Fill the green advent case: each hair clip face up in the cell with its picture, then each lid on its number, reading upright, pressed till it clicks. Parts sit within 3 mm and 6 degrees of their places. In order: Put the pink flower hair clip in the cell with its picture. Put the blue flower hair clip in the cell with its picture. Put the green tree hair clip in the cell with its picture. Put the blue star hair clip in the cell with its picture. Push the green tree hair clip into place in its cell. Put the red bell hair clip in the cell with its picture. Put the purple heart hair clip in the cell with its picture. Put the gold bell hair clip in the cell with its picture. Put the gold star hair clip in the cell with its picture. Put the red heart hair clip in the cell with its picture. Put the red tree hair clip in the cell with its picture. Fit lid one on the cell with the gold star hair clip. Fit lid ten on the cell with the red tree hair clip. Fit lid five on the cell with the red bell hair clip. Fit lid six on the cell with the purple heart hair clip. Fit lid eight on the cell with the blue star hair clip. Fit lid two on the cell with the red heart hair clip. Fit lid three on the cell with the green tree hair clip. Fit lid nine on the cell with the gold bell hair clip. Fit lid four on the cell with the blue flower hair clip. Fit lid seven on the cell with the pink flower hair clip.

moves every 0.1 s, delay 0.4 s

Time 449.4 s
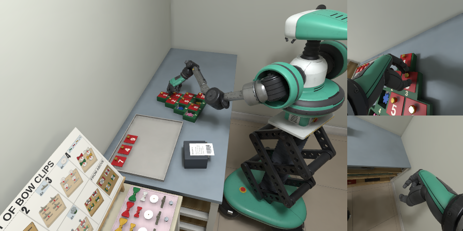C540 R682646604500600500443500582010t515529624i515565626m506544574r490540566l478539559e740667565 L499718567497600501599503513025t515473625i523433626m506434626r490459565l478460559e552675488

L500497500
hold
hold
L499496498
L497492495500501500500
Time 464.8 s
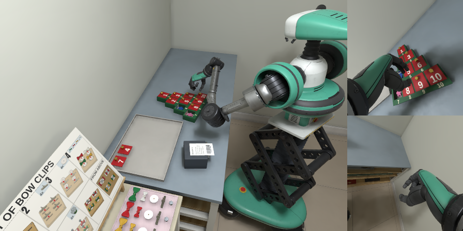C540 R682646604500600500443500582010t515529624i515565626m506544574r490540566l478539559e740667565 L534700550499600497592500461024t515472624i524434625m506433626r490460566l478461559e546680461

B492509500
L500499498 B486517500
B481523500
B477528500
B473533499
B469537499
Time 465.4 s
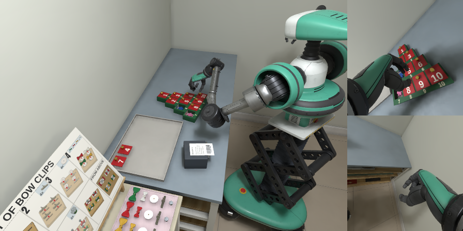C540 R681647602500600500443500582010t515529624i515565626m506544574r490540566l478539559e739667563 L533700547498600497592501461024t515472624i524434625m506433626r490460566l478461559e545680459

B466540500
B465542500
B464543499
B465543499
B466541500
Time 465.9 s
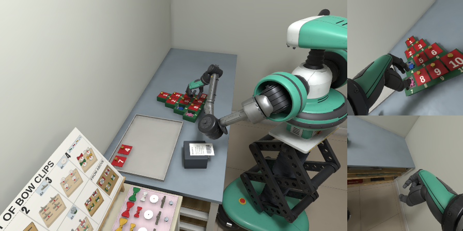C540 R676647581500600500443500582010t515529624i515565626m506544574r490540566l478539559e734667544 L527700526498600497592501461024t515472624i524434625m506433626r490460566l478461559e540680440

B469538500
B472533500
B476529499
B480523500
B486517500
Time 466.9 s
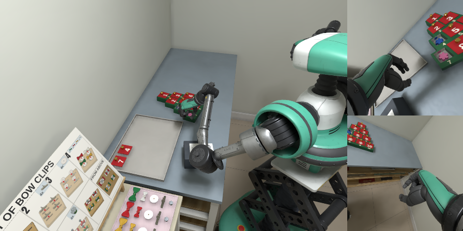C540 R664646536500600501443500582010t515529624i515565626m506544574r490540566l478539559e723667499 L516700483498600497592501461024t515472624i524434625m506433626r490460566l478461559e528680395

hold
hold
hold
hold
L496500498
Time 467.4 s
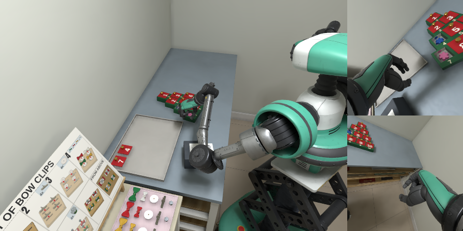C540 R664647537500600500443500582010t515529624i515565626m506544574r490540566l478539559e722667498 L516700483498600497592501461024t515472624i524434625m506433626r490460566l478461559e528680394

L490500496
L481502492
L472503489500501500500
L462504486500502500500
L455504483501502499500
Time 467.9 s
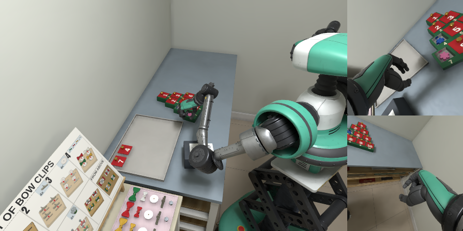C540 R664647537500600500443500582010t515529624i515565626m506544574r490540566l478539559e722667498 L515700482498600497592501461024t515472624i524434625m506433626r490460566l478461559e528680394

L452505481
L450504481501501500500
L450504481501502500500e493486481
L449504481
L449505481501501500500
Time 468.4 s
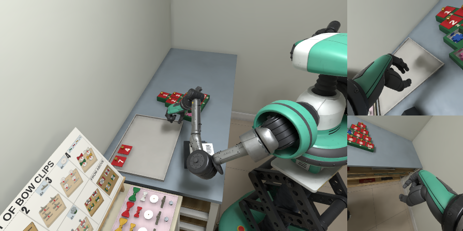C540 R664646537500600500443500582010t515529624i515565626m506544574r490540566l478539559e722667498 L497702476499600497591500458024t515472624i524434625m506433626r490460566l478461559e525677385

L449505481501502500500
L450505481
L450504481501501500500
L450506481501501500500
L450508481501502500500
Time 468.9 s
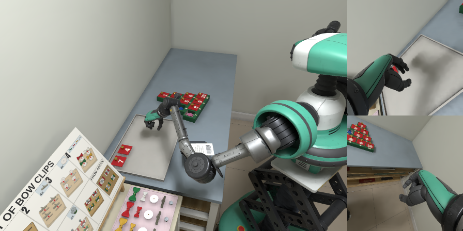C540 R664646537500600500443500582010t515529624i515565626m506544574r490540566l478539559e722667498 L470705466500600498590499456024t515472624i524434625m506433626r490460566l478461559e522671376

L452510482
L456512484500501501500
L466516489500501501500
L477518492500501501500
L489516496
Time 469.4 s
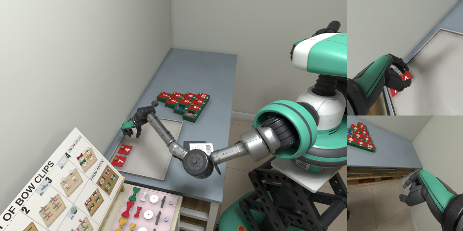C540 R664646537500600500443500582010t515529624i515565626m506544574r490540566l478539559e722667498 L444708455501600499588499453024t515472624i524434625m506433626r490460566l478461559e520668378

L496511499
L499505501
hold
L501500500
L501500500
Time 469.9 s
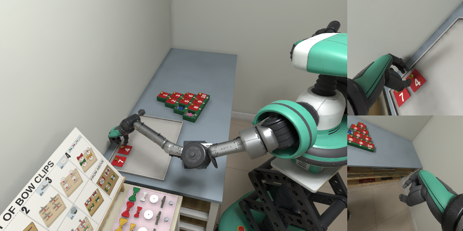C540 R664646537500600500443500582010t515529624i515565626m506544574r490540566l478539559e722667498 L431716450501600500588499452024t515472624i524434625m506433626r490460566l478461559e519667387

L500501500
L500506500
L500511500501501500500
L500515500
L500514500501500500500
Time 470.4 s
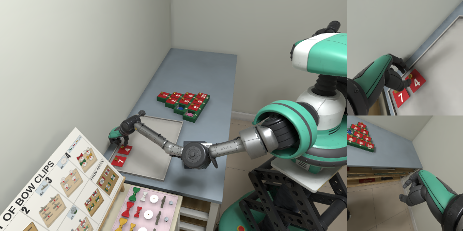C540 R664646537500600500443500582010t515529624i515565626m506544574r490540566l478539559e722667498 L431717451501600499588499452024t515472624i524434625m506433626r490460566l478461559e519667388

L500511499
L500506499
hold
L501501500
Lt500498500i500501500m500503499
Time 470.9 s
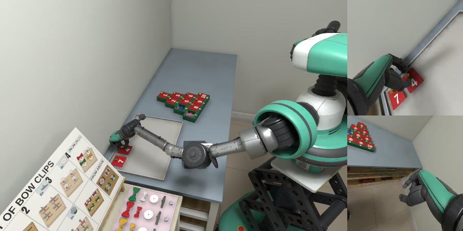C540 R664646537500600500443500582010t515529624i515565626m506544574r490540566l478539559e722667498 L431723451501600501587500451024t515472624i524434625m506433626r490460566l478461559e520669389

Lt500496500i500507500m500506499
Li500504500m500505500
Lt499497500i500504500m500504500
Lt499497500i500504500m500504500
Lt500497500
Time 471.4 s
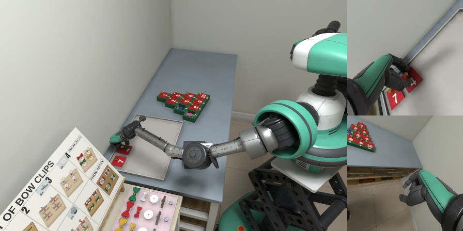C540 R664646537500600500443500582010t515529624i515565626m506544574r490540566l478539559e722667498 L431725451501600501587500451022t516471624i524435625m506435625r490460566l478461559e520669389

Lt500497500
Lt500499500i499500500
Lt501495498i499502499m500502499r500500499l501500499
Lt501490497i499504498m500504498r500500497l501500497
Lt501490497
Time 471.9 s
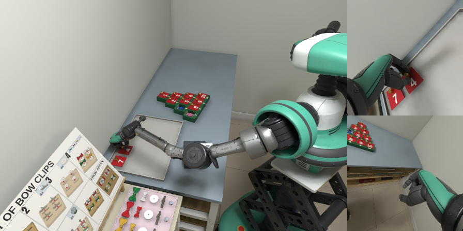C540 R664646537500600500443500582010t515529624i515565626m506544574r490540566l478539559e722667498 L431725451501600501587500451011t515467624i524442625m506441625r490460566l478461559e520669389

Li499505498m500505498r500500497
Lr500500497l501499497
hold
Lr500500497
L500499500r500500497l500500498
L500497500
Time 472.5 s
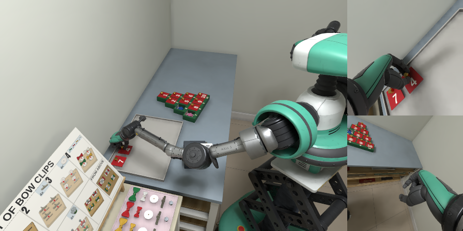C540 R664646537500600500443500582010t515529624i515565626m506544574r490540566l478539559e722667498 L431725451501600501587500451009t515465624i523442625m506442625r490460563l479461557e520669389

L500494500
L500488500t500491497i500505499r500499498l500499499
L500481500
L501475500
L504471504500501500500r499499499l500499499
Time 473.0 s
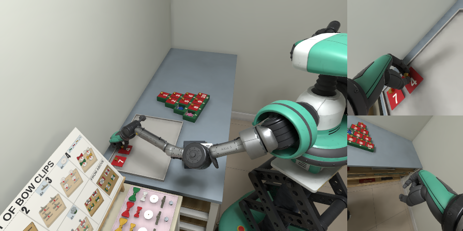C540 R664646537500600500443500582010t515529624i515565626m506544574r490540566l478539559e722667498 L431724451501600501587500451009t515465624i523442625m506442625r490460558l479460553e520669389

L513472514500502500500
L522475526500503500500e498496499
L531483535500503499500r500498499
L534489539500503499500
L536495541500504500500
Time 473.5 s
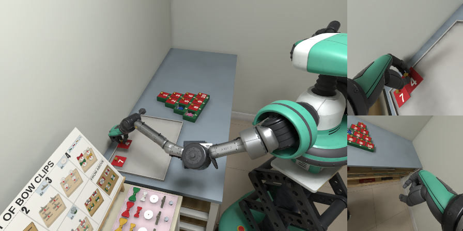C540 R664646537500600500443500582010t515529624i515565626m506544574r490540566l478539559e722667498 L432713452500600501587500451008t515465624i524442625m506442625r490459557l478459551e519667386

L536497542500504500500
L537498542500503499500
L537498541500503499500
L537500541500504500500
L536500541500504500500
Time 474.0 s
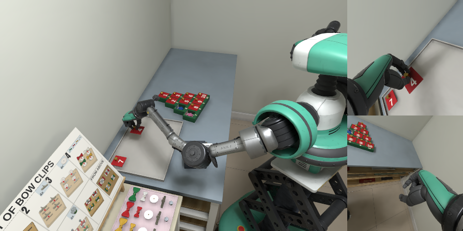C540 R664646537500600500443500582010t515529624i515565626m506544574r490540566l478539559e722667498 L449706471500600501584500446008t515465624i524443625m506442625r490457556l478458551e520668389

L536500541500503500500
L536499541500503500500
L536499542500504500500e509499528
L536499541500504500500e510497529
L536500541500503500500e513497530
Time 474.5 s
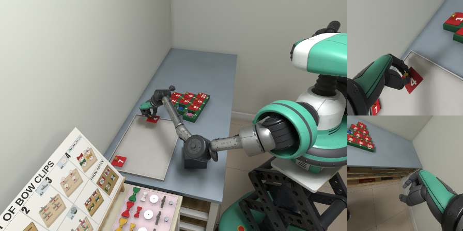C540 R664646537500600500443500582010t515529624i515565626m506544574r490540566l478539559e722667498 L468706492501600500581500441008t515465624i524443625m506442625r490457556l478458551e523672400

L537500541500503500500
L537501541500503500500
L536503541501503500500
L534507539501503500500
L530510535500503501500
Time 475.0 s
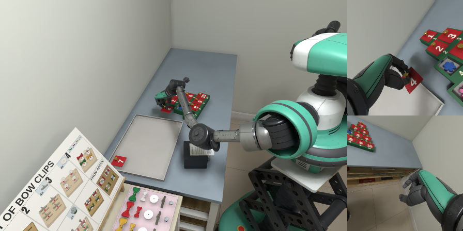C540 R664646537500600500443500582010t515529624i515565626m506544574r490540566l478539559e722667498 L486706514501600500577499436008t515465624i524443625m506442625r490457556l478458551e528671416

L521516524500503500500
L512521513
L504519504
L501513500
hold
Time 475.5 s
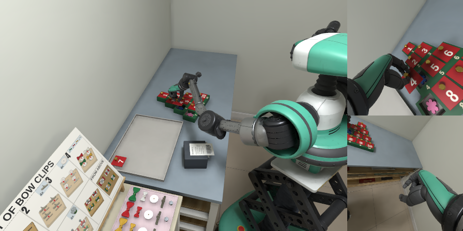C540 R664646537500600500443500582010t515529624i515565626m506544574r490540566l478539559e722667498 L504710534501600500573499432008t515465624i524443625m506442625r490457556l478458551e539668433

L500502500
hold
hold
L499502499501500501500t500493498i499504499m500504498
L499504498502500501500t500495499i499503499m500503499
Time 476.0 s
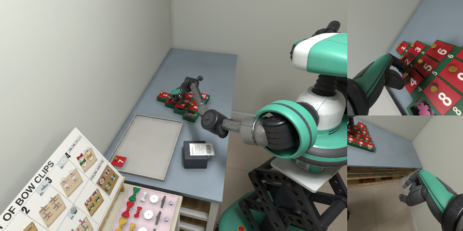C540 R664646537500600500443500582010t515529624i515565626m506544574r490540566l478539559e722667498 L506717536501600500572499431008t515465624i524443625m506442625r490457556l478458551e543669436

L499505498t499496499i499502499
L499504499502501500500m500502499r500500501
L499504499t500496499i500501500r500501502l500500501
L499503499501500500500t500497499
L500502499r500501502l501501502
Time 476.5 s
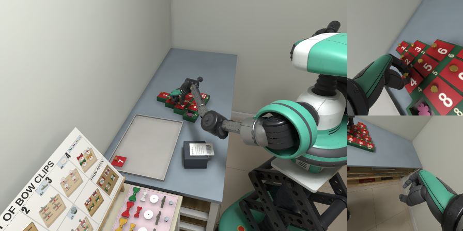C540 R664646537500600500443500582010t515529624i515565626m506544574r490540566l478539559e722667498 L505718536500600502572501431009t515466624i524443625m506442625r490457556l478458551e543670435

hold
L500501500
Lt500498499r500500501l500500501
L500501500
L500503500
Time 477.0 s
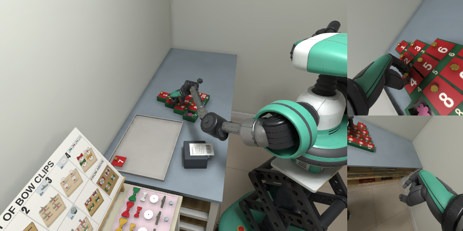C540 R664646537500600500443500582010t515529624i515565626m506544574r490540566l478539559e722667498 L505720536500600503572502431009t515466624i524442625m506441625r490458558l478459553e542671434

L500507499m500501500r500500501
L500511498499500500500t500497500
L500516496l501501501
L500520496498500499500t500498500
L500521496
L500521496497499499500
hold
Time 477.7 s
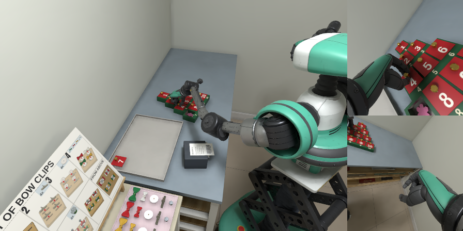C540 R664646536500600500443500582010t515529624i515565626m506544574r490540566l478539559e722667498 L505720536500600504572503431010t515466623i524442625m506441625r490458560l478459554e543671434

L500519496
L499511498498500500500
L499503500499500500500
L499499500
L499496500
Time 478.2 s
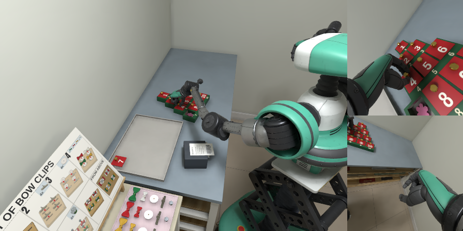C540 R665646536500600501443500582010t515529624i515565626m506544574r490540566l478539559e722667498 L505720536500600504572503431009t515465623i524441626m506441625r490458560l479460555e543671434

Li499501499
Lt500496499
hold
hold
Lt500497500
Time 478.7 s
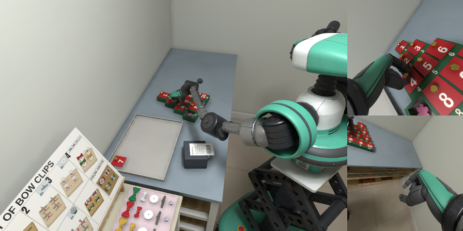C540 R664647537500600500443500582010t515529624i515565626m506544574r490540566l478539559e722667498 L505720536500600503572502431010t515466624i524442626m506441625r490458560l479460555e542672434

Lt500499500i500501500m500501500
Lt500501500i500499500m500499500
Li500498500m500498500
Lt500502500i500498500m500497500
Lt500503500i500497500m500497500
Lt500505500i500495500m500494500r500500501l500500501
Lr500500502l500500502
Li500497500
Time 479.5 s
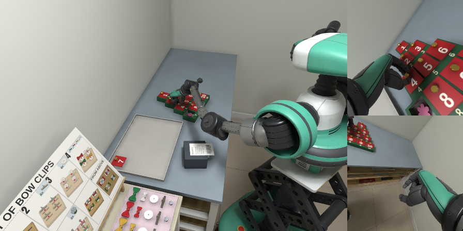C540 R664646537500600500443500582010t515529624i515565626m506544574r490540566l478539559e722667498 L505719536500600503572502431013t515468624i524440625m506440625r490458560l479460555e542671434

Lr500500502l500500502
L501499500i500499500r500500502l500500502
L501497500
L500495500r500500502l500500502
L499491500r500501501
L500489500r500501501
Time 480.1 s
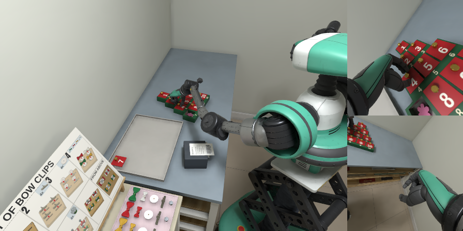C540 R664646537500600500443500582010t515529624i515565626m506544574r490540566l478539559e722667498 L505719536500600503572502431024t515473624i524434625m506434625r490458562l479460557e542671434

L501492499r500501501
L500497499
hold
hold
L500495499e496497498
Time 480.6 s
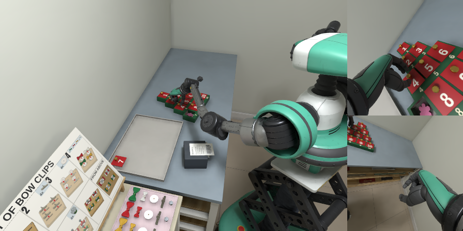C540 R664646537500600500443500582010t515529624i515565626m506544574r490540566l478539559e722667498 L505716536500600503572502431024t515473624i524434625m506434625r490459565l478460559e542671434

L497491496500498500500
L490488487500496500500
L482488477500495500500
L474490467500493500500
L470494460499491500500
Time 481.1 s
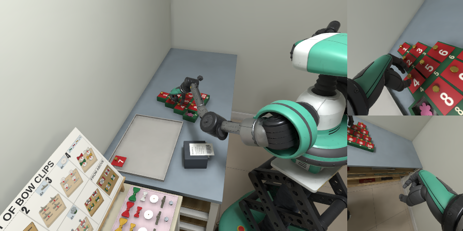C540 R664646537500600500443500582010t515529624i515565626m506544574r490540566l478539559e722667498 L505715535500600503572502431024t515473624i524434625m506434625r490460566l478460559e541670433

L467496456499491499500
L466498455499491499500
L465499455499491500500
L466500455499490500500e485500468
L466500455499490499500
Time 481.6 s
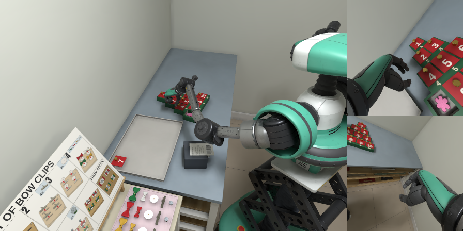C540 R664646537500600500443500582010t515529624i515565626m506544574r490540566l478539559e722667498 L495709522499600503579502439024t515473624i524434625m506434625r490460566l478460559e534673423

L466500455499491499500
L466500456500491500500
L465500455500490500500
L465500455499490500500
L466499456499491500500
